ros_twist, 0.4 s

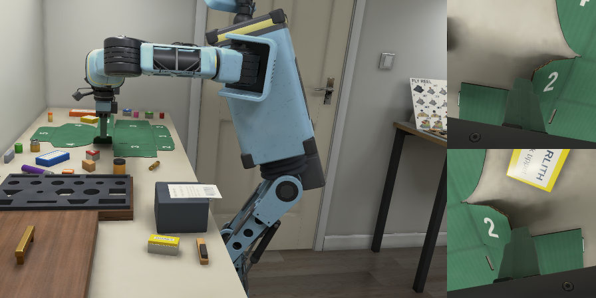R 650 -155 56, 0 0 -100, 40 -92 0, 0. L 507 181 54, 1 -1 -100, 41 -91 1, 0. Base. Camera -107 1436 434, 15 -95 -28, -98 -18 9

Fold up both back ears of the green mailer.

right_twist: {linear: {x: 0.017, y: -0.036, z: -0.028}, angular: {x: 0.00, y: 0.00, z: 0.00}}
right_gripper: {position: 0.000}
left_twist: {linear: {x: -0.019, y: 0.034, z: -0.027}, angular: {x: 0.00, y: 0.00, z: 0.00}}
left_gripper: {position: 0.000}
cmd_vel: {linear: {x: 0.000, y: 0.000}, angular: {z: 0.000}}
